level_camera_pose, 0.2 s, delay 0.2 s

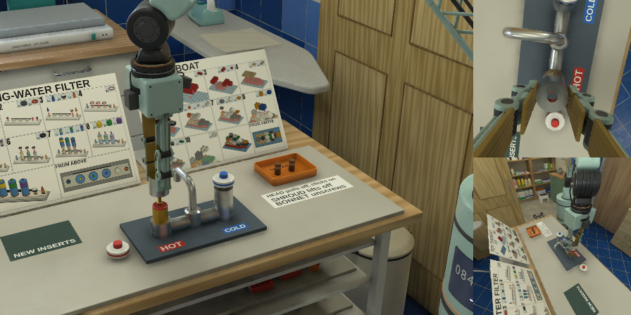R -166 711 1346, 0 100 1, 48 1 -88, 43. Camera 886, 0 44 90, 100 -1 0
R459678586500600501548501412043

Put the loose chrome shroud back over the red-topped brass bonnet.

R459683586500600500548500412034
